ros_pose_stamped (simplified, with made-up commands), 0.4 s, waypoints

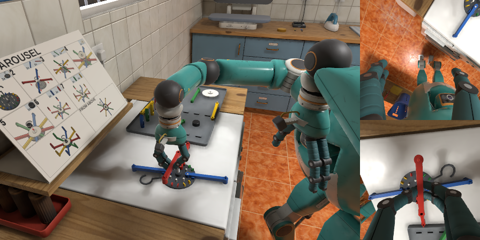R 587 -70 73, -1 0 -100, 83 -55 -1, 6, tips 0 -11 144, 12 12 146, -12 12 146. L 346 136 206, 0 0 -100, 0 -100 0, 126, tips 0 75 145, 12 -74 147, -12 -74 147. Base. Camera 707 483 589, -22 -82 -54, -97 26 -1
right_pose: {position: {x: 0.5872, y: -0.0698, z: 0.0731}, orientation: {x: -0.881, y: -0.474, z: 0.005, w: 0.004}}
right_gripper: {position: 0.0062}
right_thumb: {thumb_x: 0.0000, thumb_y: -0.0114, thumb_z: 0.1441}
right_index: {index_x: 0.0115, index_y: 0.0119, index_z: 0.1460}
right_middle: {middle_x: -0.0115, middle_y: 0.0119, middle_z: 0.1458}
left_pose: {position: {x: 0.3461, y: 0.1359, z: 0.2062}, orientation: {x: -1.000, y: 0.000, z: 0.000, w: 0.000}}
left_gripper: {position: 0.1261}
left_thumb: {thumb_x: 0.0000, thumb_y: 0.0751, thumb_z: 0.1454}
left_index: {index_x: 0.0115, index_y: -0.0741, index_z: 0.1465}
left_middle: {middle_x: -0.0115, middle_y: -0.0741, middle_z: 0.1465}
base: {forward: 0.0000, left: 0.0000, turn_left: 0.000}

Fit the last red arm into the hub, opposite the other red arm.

right_pose: {position: {x: 0.6045, y: -0.0097, z: 0.0471}, orientation: {x: -0.858, y: -0.514, z: 0.000, w: 0.002}}
right_gripper: {position: 0.0000}
right_thumb: {thumb_x: 0.0000, thumb_y: 0.0062, thumb_z: 0.1353}
right_index: {index_x: 0.0115, index_y: -0.0030, index_z: 0.1398}
right_middle: {middle_x: -0.0115, middle_y: -0.0030, middle_z: 0.1395}
left_pose: {position: {x: 0.3460, y: 0.1360, z: 0.2062}, orientation: {x: -1.000, y: 0.000, z: 0.000, w: 0.000}}
base: {forward: 0.0000, left: 0.0002, turn_left: 0.000}
